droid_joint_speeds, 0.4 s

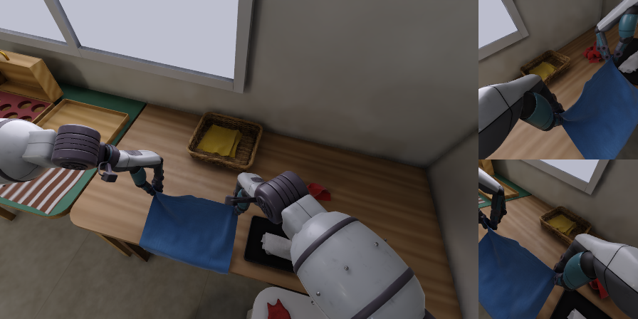R joints 120 49 -101 107 82 -50 37, 712 -96 133, -26 12 -96, 86 48 -17, 0, tips 20 49 154, 30 63 155, 6 61 154. L joints 89 59 -67 123 59 -67 58, 645 154 128, -17 -22 -96, -98 17 13, 0, tips 19 -49 154, 31 -64 155, 6 -59 154. Torso joints 409. Base. Camera 441 -191 777, 54 22 -81, 46 -89 7

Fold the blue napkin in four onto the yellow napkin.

[-0.06, -0.11, -0.01, -0.20, -0.01, 0.11, -0.10, 1.00, 0.000, 0.000, 0.000, 0.000, 0.000, 0.000, 0.000, 0.000, 0.000, -0.04, -0.05, 0.00, -0.18, -0.07, 0.12, -0.12, 1.00, 0.000, 0.000, 0.000, 0.000, 0.000, 0.000, 0.000, 0.000, 0.000, 0.001, 0.000, 0.000, 0.000]
